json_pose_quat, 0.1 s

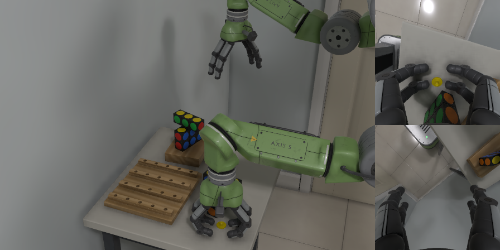R 460 -260 966, 0 0 -100, 65 76 0, 126, tips 18 -74 147, 18 74 147, -18 74 147, -18 -74 147. L 358 226 780, -1 4 -100, 98 22 0, 30, tips 18 23 130, 18 -23 130, -18 -23 131, -18 23 131. Base. Camera 156 949 1518, 31 -80 -52, -94 -35 -2
{"right": {"position": [0.460, -0.260, 0.966], "rotation": [0.001, 0.349, 0.937, 0.000], "gripper": 0.126, "thumb": [0.018, -0.074, 0.147], "index": [0.018, 0.074, 0.147], "middle": [-0.018, 0.074, 0.147], "ring": [-0.018, -0.074, 0.147]}, "left": {"position": [0.358, 0.226, 0.780], "rotation": [0.015, -0.626, -0.780, -0.010], "gripper": 0.030, "thumb": [0.018, 0.023, 0.130], "index": [0.018, -0.023, 0.130], "middle": [-0.018, -0.023, 0.131], "ring": [-0.018, 0.023, 0.131]}, "base": [0.000, 0.000, 0.000]}

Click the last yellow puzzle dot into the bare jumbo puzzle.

{"left": {"position": [0.359, 0.226, 0.779], "rotation": [0.015, -0.625, -0.780, -0.011], "gripper": 0.028, "thumb": [0.018, 0.020, 0.130], "index": [0.018, -0.021, 0.130], "middle": [-0.018, -0.021, 0.130], "ring": [-0.018, 0.020, 0.131]}}
